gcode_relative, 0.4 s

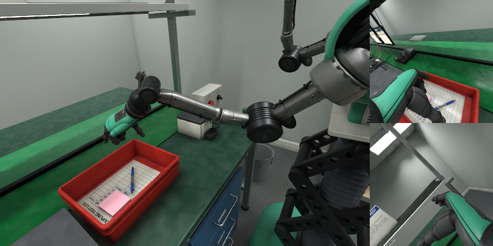R 506 -111 1401, 68 73 -6, 73 -68 8, 96, tips 15 -12 123, 21 106 124, 4 106 125, -13 107 122, -28 104 102. L 596 432 964, 28 -22 -93, -64 -77 -1, 72, tips 15 12 123, 15 -105 124, 6 -44 74, -10 -40 66, -22 -39 59. Camera 102 727 1300, 54 -68 -48, -80 -59 -7

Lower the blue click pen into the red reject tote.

M2
